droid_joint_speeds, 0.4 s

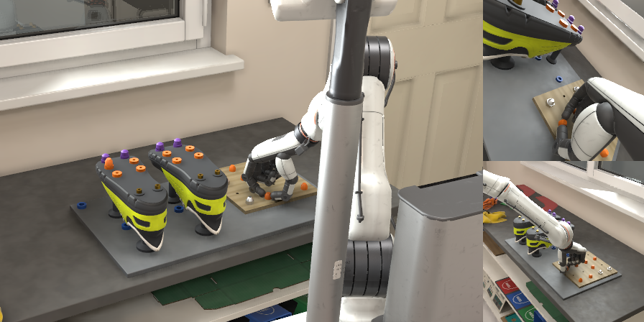R joints 25 23 107 39 48 -110, 624 -124 21, 1 0 -100, 82 57 1, 4, tips 24 47 154, 25 83 157, 9 62 105, -14 57 94, -30 55 84. Torso joints 395. Base. Camera -916 758 981, 80 -42 -44, -45 -89 4

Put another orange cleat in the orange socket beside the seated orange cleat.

[0.00, 0.00, 0.00, 0.00, 0.00, 0.00, 1.00, 0.002, 0.026, -0.006, 0.004, -0.013, -0.007, -0.001, -0.001, -0.015, 0.000, 0.000, -0.010, 0.002, 0.003, -0.010, 0.000, 0.000, 0.000, 0.000]
